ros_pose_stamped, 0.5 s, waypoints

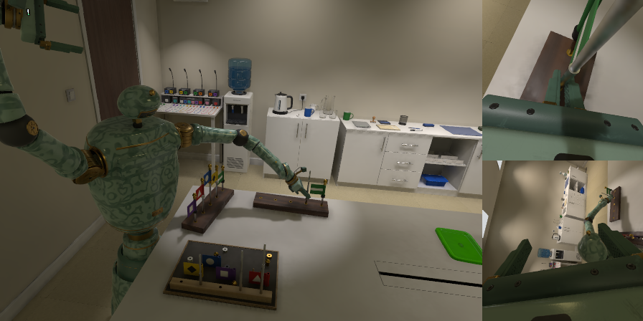R 207 -246 894, 25 95 -21, 46 -31 -84, 110. L 574 681 86, 59 40 -70, 56 -83 0, 9. Base. Camera 1088 -682 901, -53 75 -40, 81 59 3
right_pose: {position: {x: 0.2073, y: -0.2458, z: 0.8943}, orientation: {x: -0.770, y: -0.112, z: -0.245, w: 0.578}}
right_gripper: {position: 0.1100}
left_pose: {position: {x: 0.5743, y: 0.6807, z: 0.0863}, orientation: {x: -0.881, y: -0.272, z: -0.369, w: 0.114}}
left_gripper: {position: 0.0087}
base: {forward: 0.0000, left: 0.0000, turn_left: 0.000}

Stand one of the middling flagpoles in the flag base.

right_pose: {position: {x: 0.2074, y: -0.2461, z: 0.8942}, orientation: {x: -0.770, y: -0.112, z: -0.245, w: 0.578}}
left_pose: {position: {x: 0.5742, y: 0.6807, z: 0.0671}, orientation: {x: -0.882, y: -0.273, z: -0.369, w: 0.113}}
left_gripper: {position: 0.0000}
